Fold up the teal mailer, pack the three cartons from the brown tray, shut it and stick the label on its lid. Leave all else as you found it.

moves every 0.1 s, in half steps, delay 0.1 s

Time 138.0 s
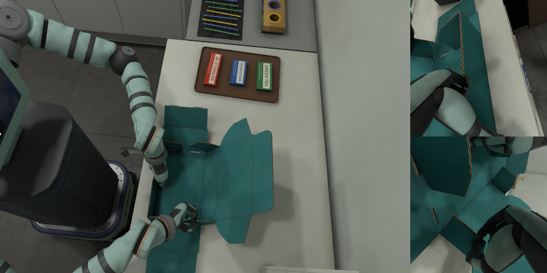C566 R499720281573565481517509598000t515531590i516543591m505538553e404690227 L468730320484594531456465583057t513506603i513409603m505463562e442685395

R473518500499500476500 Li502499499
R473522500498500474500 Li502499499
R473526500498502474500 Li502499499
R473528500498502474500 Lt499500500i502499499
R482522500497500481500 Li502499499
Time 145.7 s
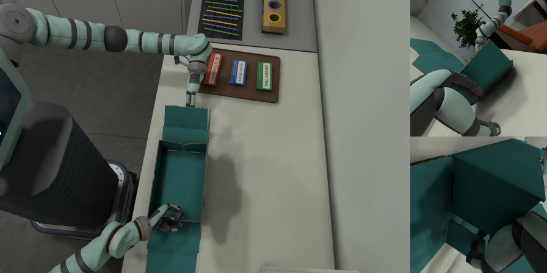C566 R491725281589542480519506598000t515531590i516543591m505538553e387703228 L493725378496588452507548587048t513491605i518431605m503430606e428695425

L497492468480500501500
L496492471480500501500
L496494471480500501500
L496496471483500502500
L497494468483500502500
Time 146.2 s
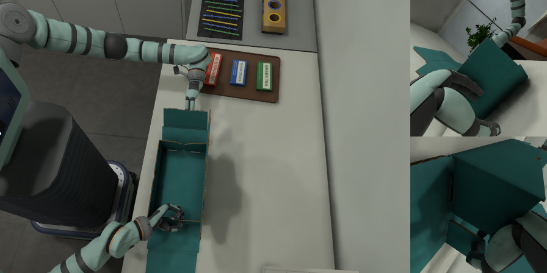C566 R491725281589542480519506598000t515531590i516543591m505538553e387703228 L493723369495577436506564577048t513491605i518431605m503430606e428698419

L496492462480500501500
L496488457478500500500m500500499
L495486455478500500500
L495486451479500502500
L495488451483500502500
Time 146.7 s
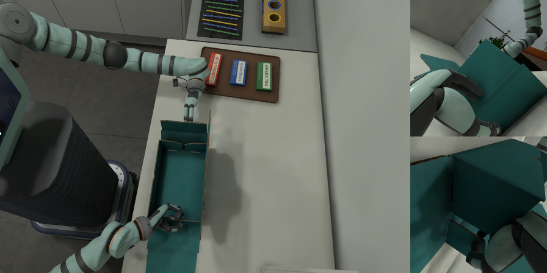C566 R491725281589542480519506598000t515531590i516543591m505538553e387703228 L492720357494562422505578562047t513491605i518431605m503430605e428701412

L494490449
L494492449m500500501
L494492449502500499500i500498501
L495490455506498499500
L497492472m500499500
